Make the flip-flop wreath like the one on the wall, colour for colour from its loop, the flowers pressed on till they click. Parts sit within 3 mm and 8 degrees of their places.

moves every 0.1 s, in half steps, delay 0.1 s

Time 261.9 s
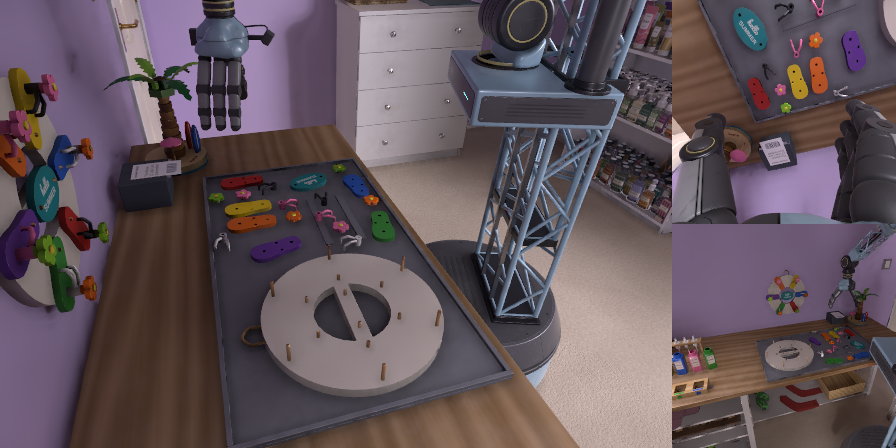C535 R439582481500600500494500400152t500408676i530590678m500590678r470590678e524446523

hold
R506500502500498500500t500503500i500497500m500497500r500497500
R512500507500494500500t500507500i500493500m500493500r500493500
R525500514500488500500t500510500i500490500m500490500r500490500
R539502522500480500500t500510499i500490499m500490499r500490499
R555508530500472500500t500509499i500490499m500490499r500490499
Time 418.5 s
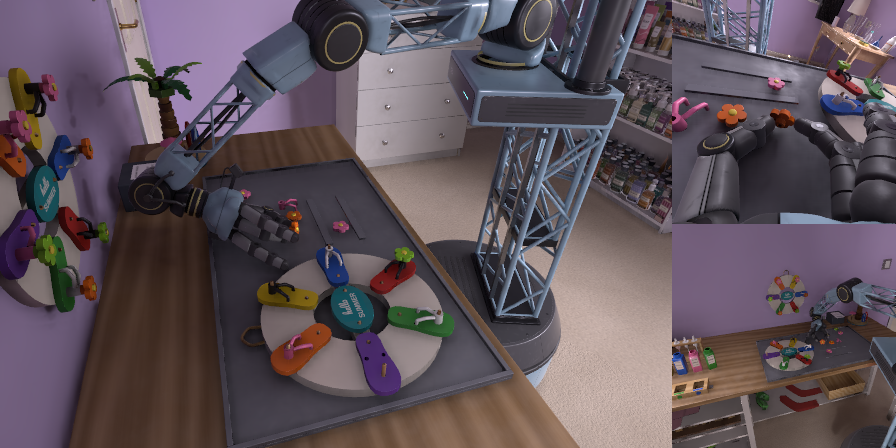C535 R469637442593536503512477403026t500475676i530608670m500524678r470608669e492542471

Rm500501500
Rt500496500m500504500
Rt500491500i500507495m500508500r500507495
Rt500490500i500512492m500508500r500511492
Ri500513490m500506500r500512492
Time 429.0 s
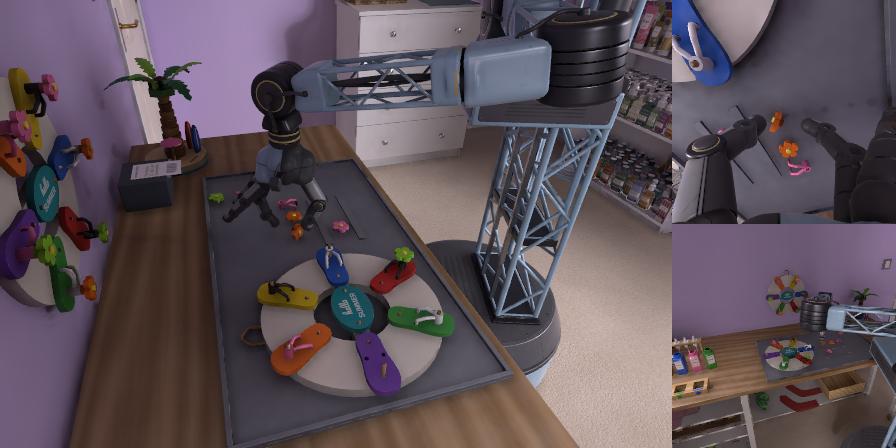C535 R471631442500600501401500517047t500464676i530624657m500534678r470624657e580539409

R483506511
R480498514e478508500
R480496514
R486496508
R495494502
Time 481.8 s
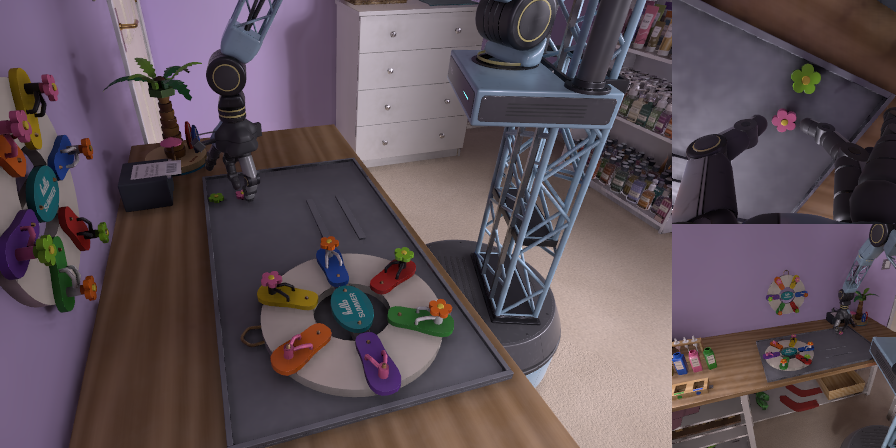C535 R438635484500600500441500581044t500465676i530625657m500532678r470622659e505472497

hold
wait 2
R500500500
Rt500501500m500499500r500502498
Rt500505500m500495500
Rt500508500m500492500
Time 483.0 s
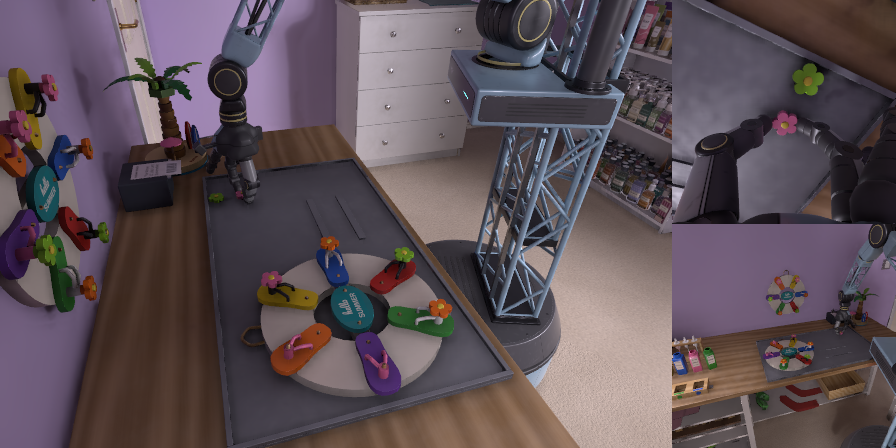C535 R438637484500600500441500581032t500471676i530624657m500526679r470622659e504473497

Rt500510496i500492506m500484494r500492506
Rt500512497i500492506m500483495r500492506
R500498500t500512497i500492506r500492506
R501492498i500492505r500492505
R501482496500498500500i500492505m500482494r500492505e506488507
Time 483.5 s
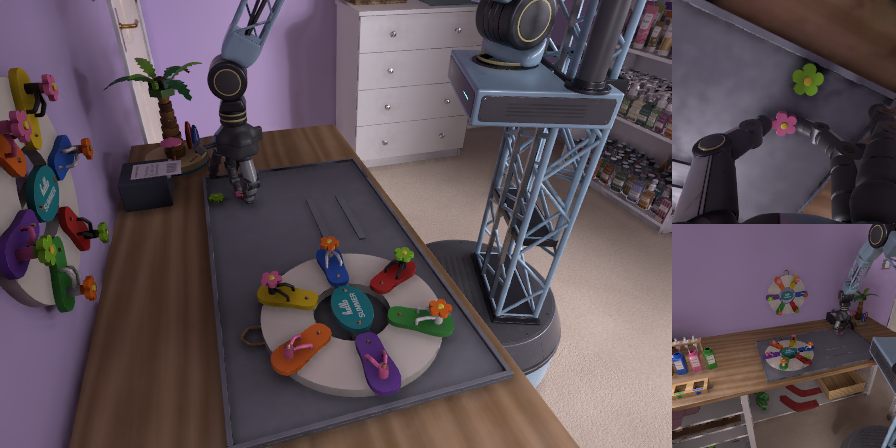C535 R438637484500600500441500581030t500472675i530612667m500525678r470612667e504473497

R506468485500496500500i500492505r500493504e516480504
R508456473500494500500i500492505r500492504
R516452448500490500500i500492505r500493504
R524450428500486500500i500494503r500494503
R529458408501480498500r500495502
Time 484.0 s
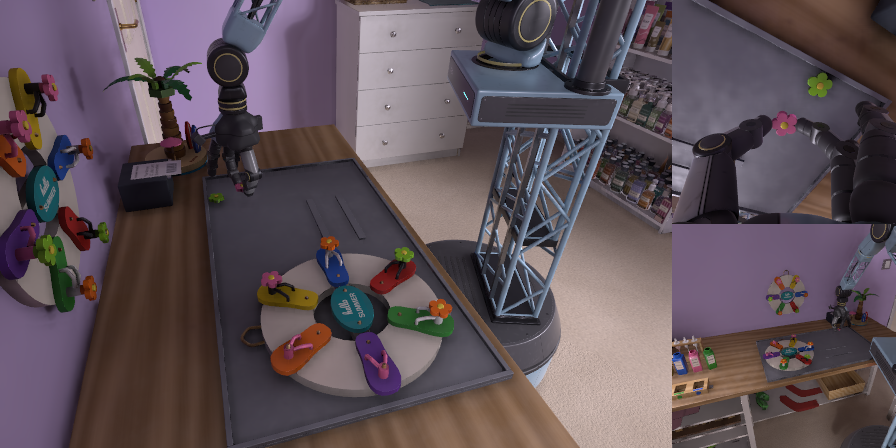C535 R440627476500600500437500577030t500472675i530600674m500525678r470600674e509467496

R533462393501476498500
R537474383500476500500i500498501r500497501
R538480382500476500500
R539490382500476500500
R538496382500476500500
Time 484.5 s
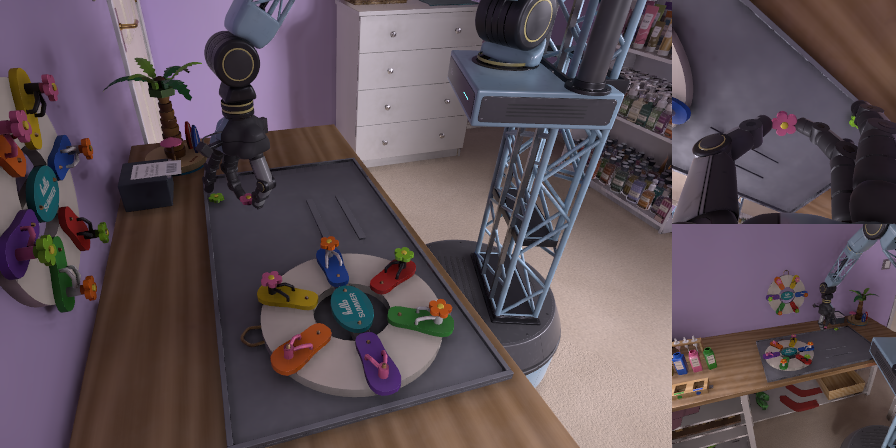C535 R450619446500600501421500562030t500472675i530596676m500525678r470595676e519464484

R539500382500474500500
R537500382500474500500
R537500382498476499500
R537500382498476499500
R539500382500476500500
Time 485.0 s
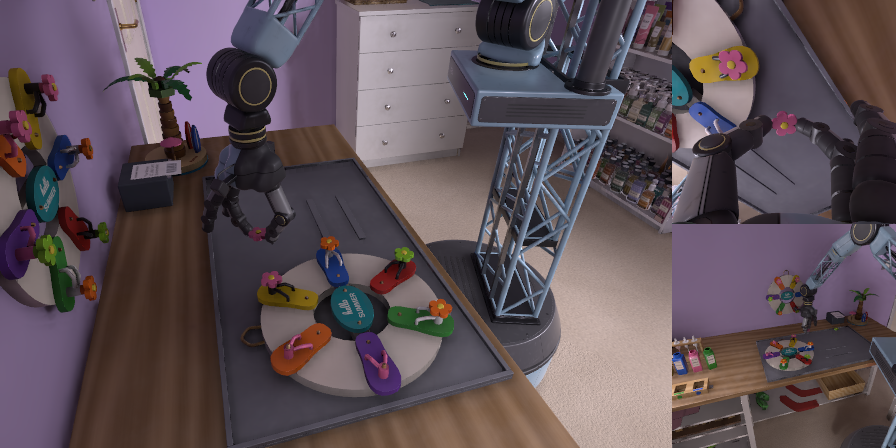C535 R460619414500600500409500542030t500472675i530596676m500525678r470595676e524469469

R538500382500476500500
R537500382498474499500
R537500383497474501500
R539500384499476502500
R537502388500478500500
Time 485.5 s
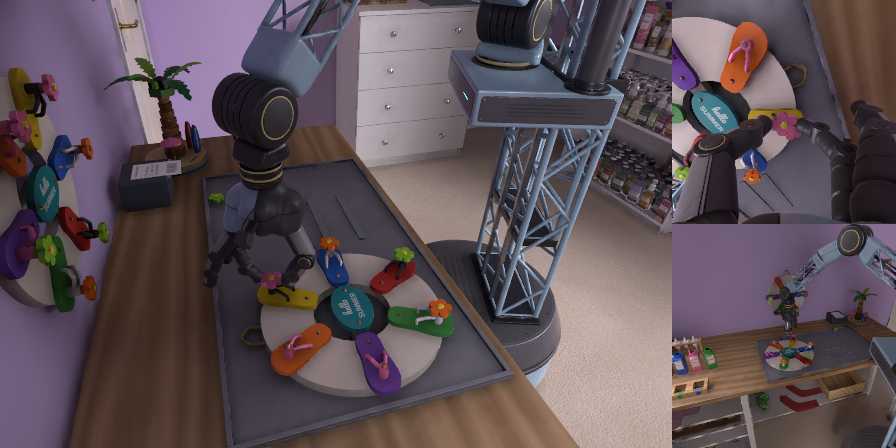C535 R470619382500600501402500520030t500472675i530596676m500525678r470595676e529478455

R531506403498480499500
R524508421498484499500
R519508441497488501500
R512512458497490501500
R508510479
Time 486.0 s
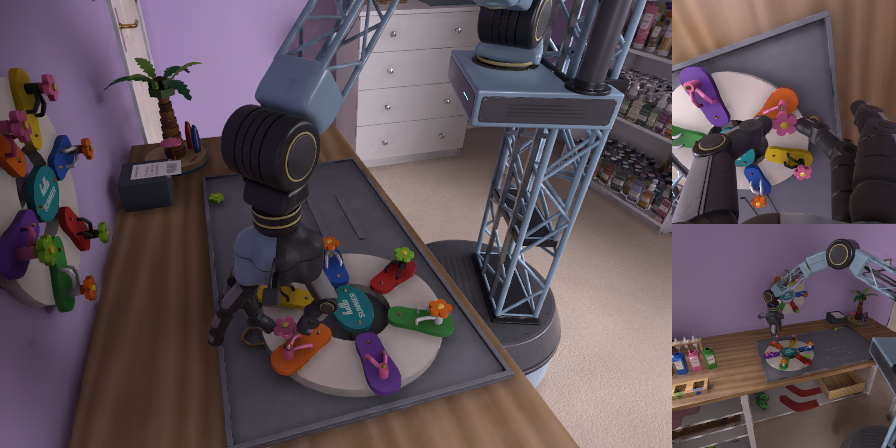C535 R477621360500600500400500504030t500472675i530596676m500525678r470595676e532491443

R502506494
hold
hold
R500498500500500500500
hold
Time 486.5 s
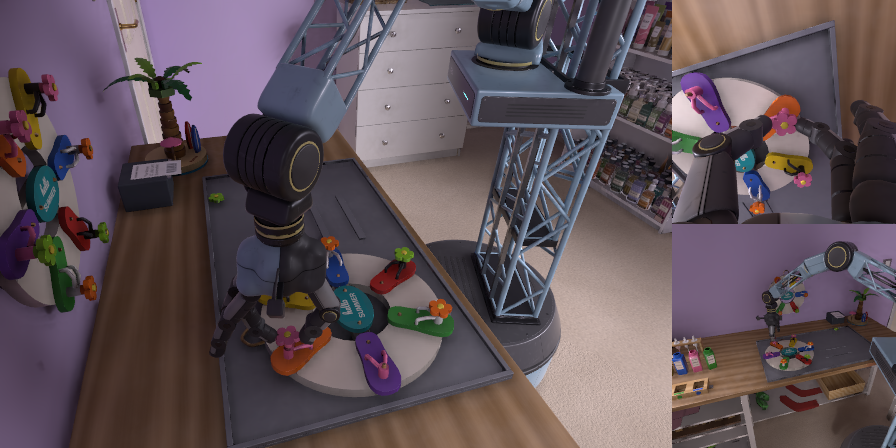C535 R478622358500600500400500503030t500472675i530596676m500525678r470595676e532493442

hold
hold
R501502503499500502500
R500506504500500504500
R499510502
R500512500
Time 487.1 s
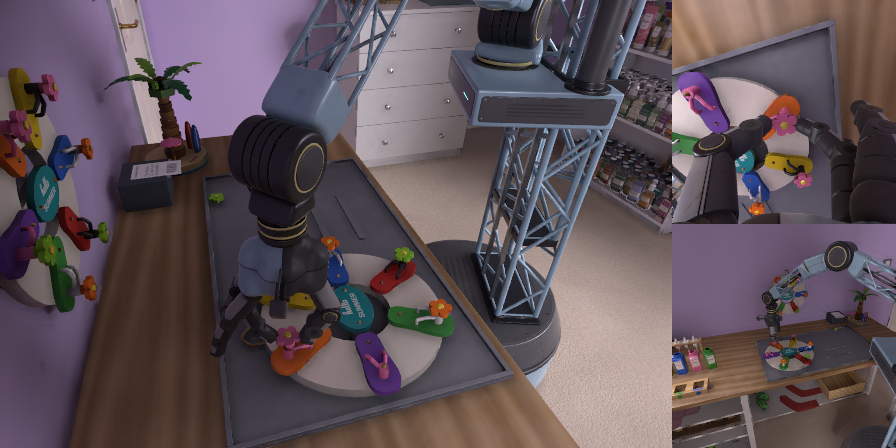C535 R478623359498600500400498502030t500472675i530596676m500525678r470595676e533492441

R499516502
R499518502
R500514500
R500512500
hold
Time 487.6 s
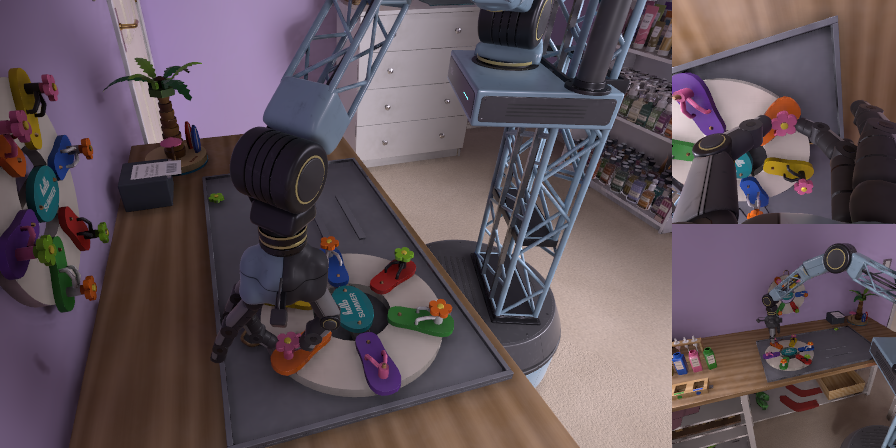C535 R478626358498600500400498503030t500472675i530596676m500525678r470595676e533494440

hold
R502506501t500508498i500499500m500486496
R502502501t500503499m500495499
Rt500499500i500501500m500500501
R500502500i500501500m500501500
Rt500499500
Rt500499500m500500499
Rt500497500m500502500
Rt500495500m500504500
hold
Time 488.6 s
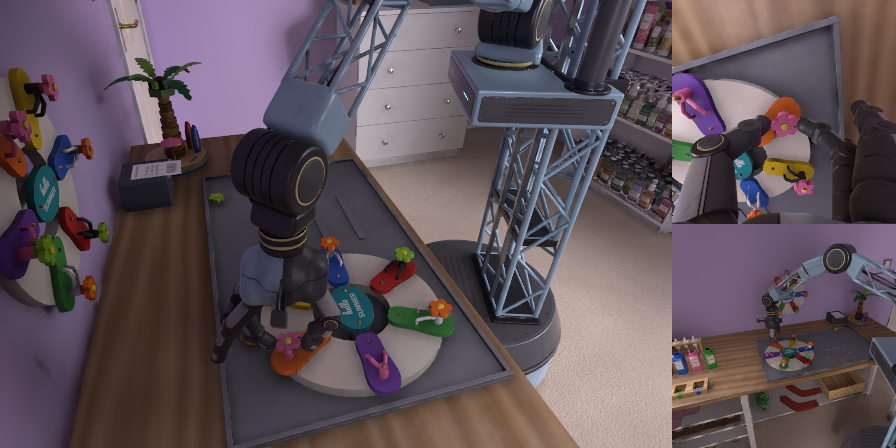C535 R478626358498600500400498502035t500469675i530596676m500528678r470595676e533495440

Rt500498500i500511494m500503500r500511494
R499496502i500516491r500517491
R499490502i500516490m500501500r500517490
R501482503i500515490r500515490
R498470510500496500500t500499500i500513490r500513490
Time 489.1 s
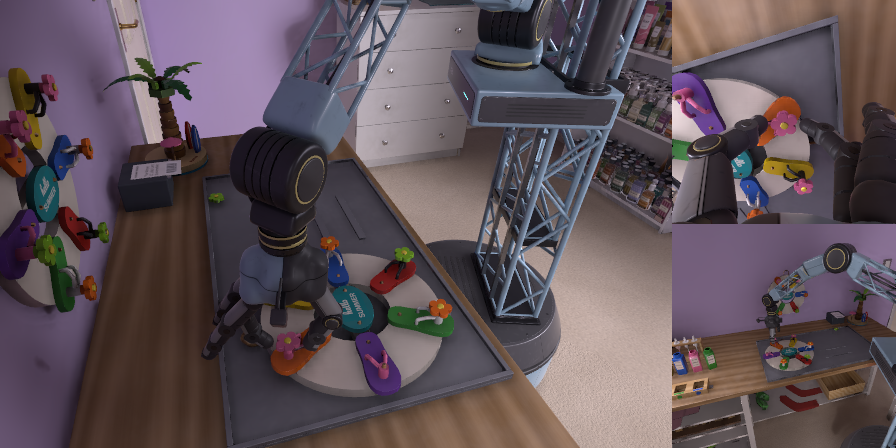C535 R478626359498600500400498502043t500466675i530610669m500532678r470610668e533494441

R491462522500490500500i500510492r500510492
R476472551500478500500i500505495r500507495e475462542
R463486578500466500500i500505496r500504497
R453496600501458498500
R450496612501454498500i500503497
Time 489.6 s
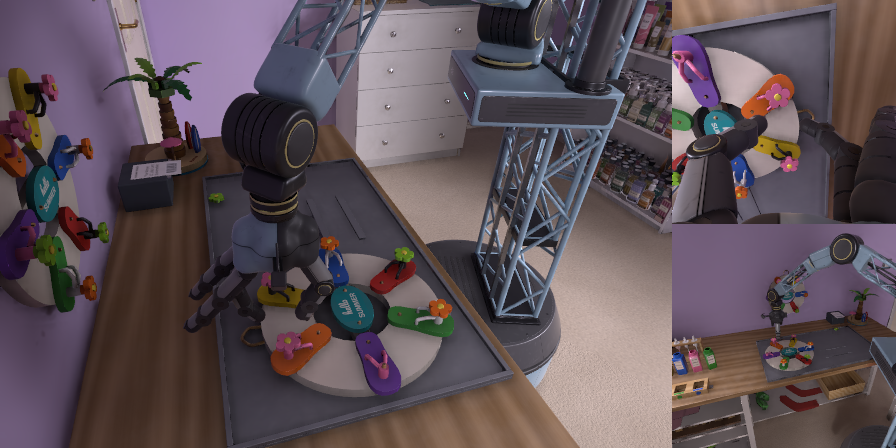C535 R473619369497600500401497487044t500465675i530621661m500532678r470624657e529485449

R445498618501450498500i500504497
R447498619501450498500
R446498616501450498500i500503497
R448500617501450498500
R445500618503450499500
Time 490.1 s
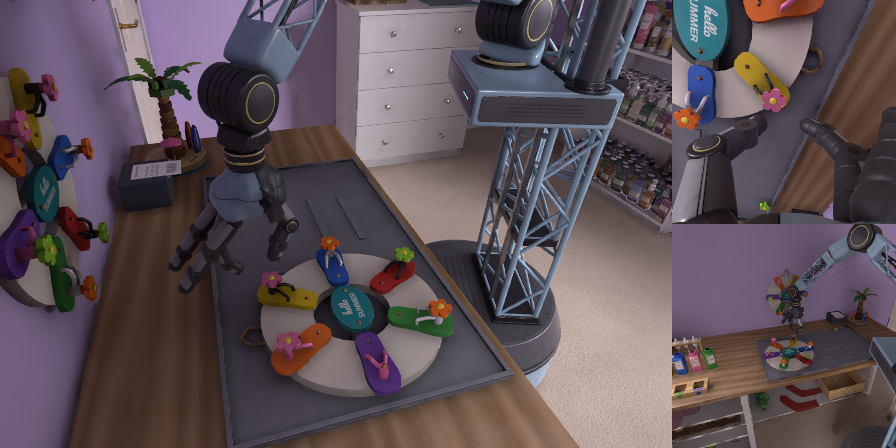C535 R459619399499600499417498444044t500465675i530624657m500532678r470624657e516476471

R445500618503452499500
R446500616503452499500
R445498618501450498500
R448498617501450498500
R446500616500450500500
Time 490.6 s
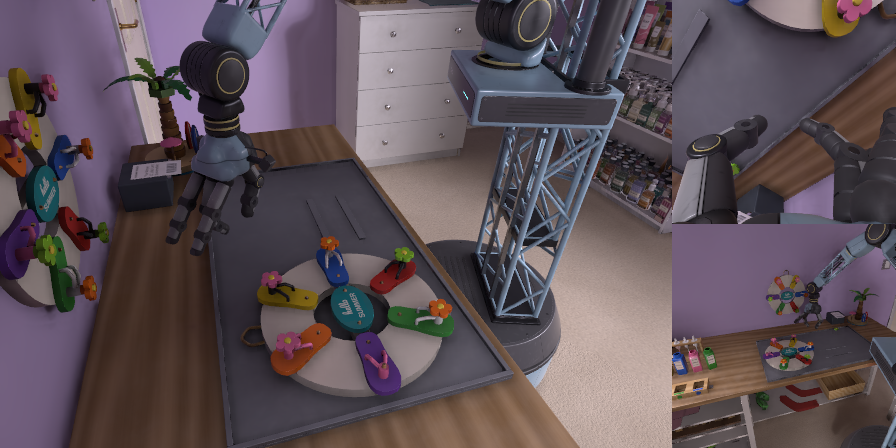C535 R445618431500600499452499412044t500465675i530625657m500532678r470624657e505473494

R446502616502450501500
R448504617503450499500
R449510613503452499500
R452518608500456500500e473524586
R459524594500462500500e475528574
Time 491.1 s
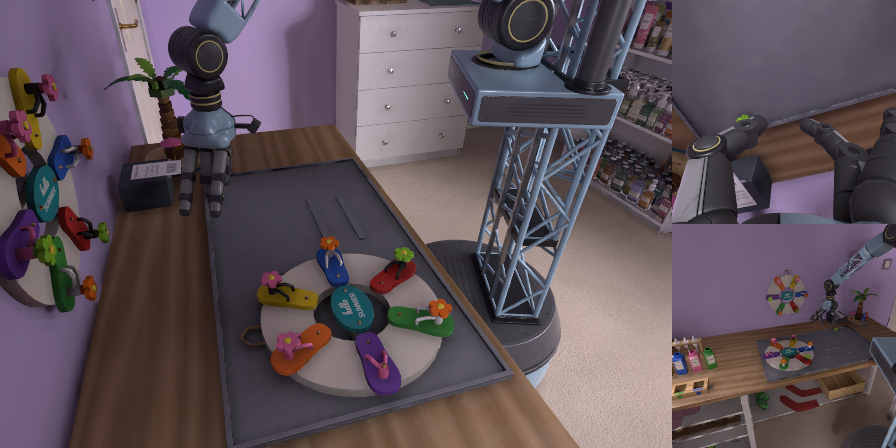C535 R430619462500600500497500400044t500465675i530625657m500532678r470624657e498474518

R466528577502468501500e478528556
R477530549502478501500e482526534
R484530530502488501500
R492520514500494500500
R499510504
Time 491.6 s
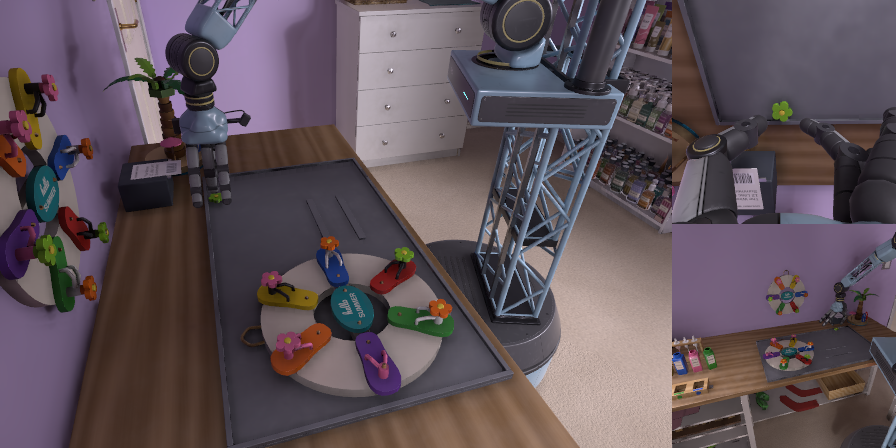C535 R422627480500600500523500403044t500465675i530625657m500532678r470624657e492482532

hold
R502500501
hold
hold
hold
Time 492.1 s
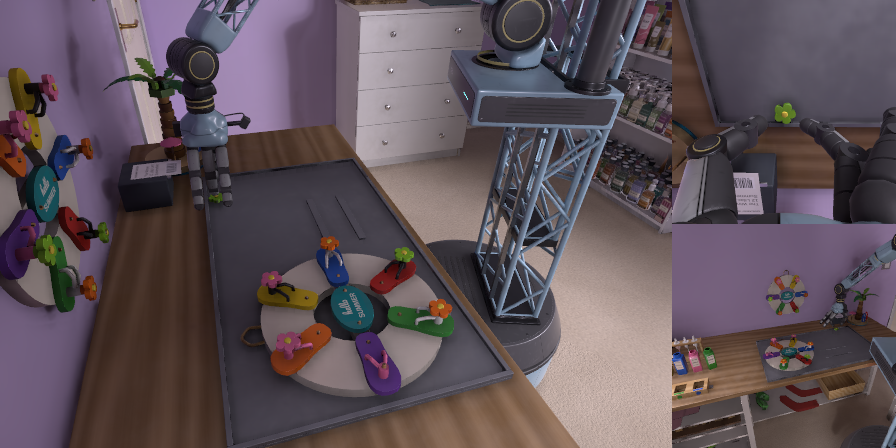C535 R422628480500600500523500403044t500465675i530625657m500532678r470624657e492482533

R501516498
R501530496499498502500
R500536496
R501532498
R500524500
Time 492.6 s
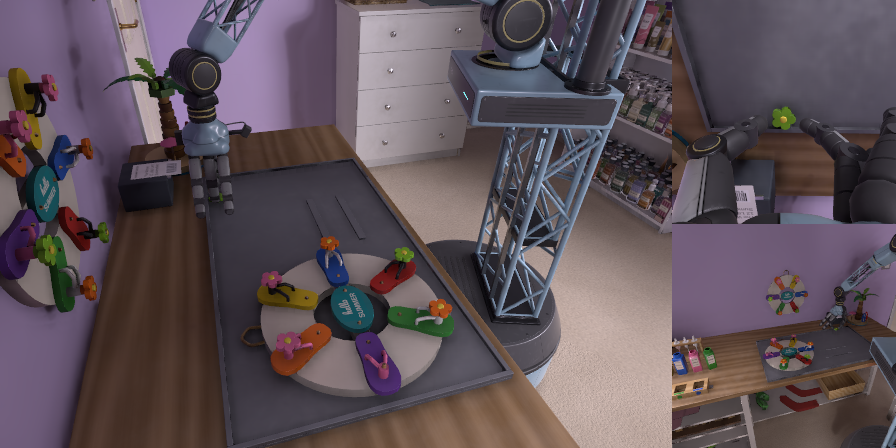C535 R422634480500600500524500403044t500465675i530625657m500532678r470624657e490485532

R500516500
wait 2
R500500500
hold
Rt500501500m500498500
Rt500504500m500495500
Rt500508500m500491500
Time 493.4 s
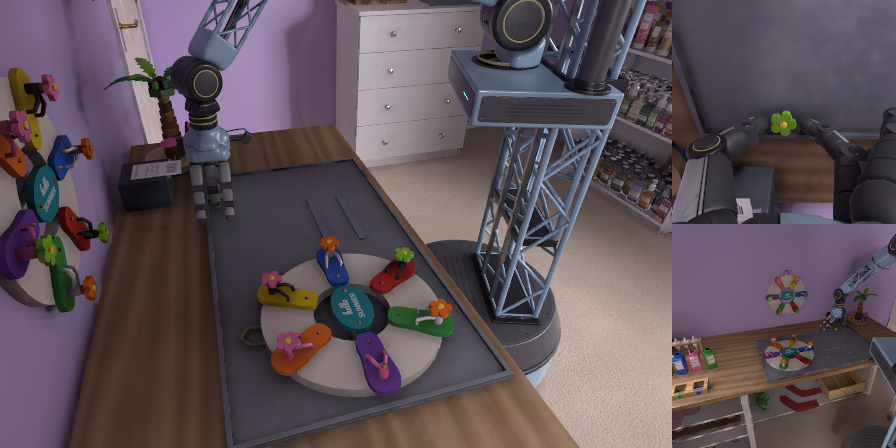C535 R422637480499600500524500403043t500465675i530625657m500531678r470624657e489488531

Rt500510500m500490500
Rt500511500m500494500
Rt500501499i500499501m500496498
Rt500504498i500495505m500488495r500495504
Rt500508497i500493506m500481493r500493506
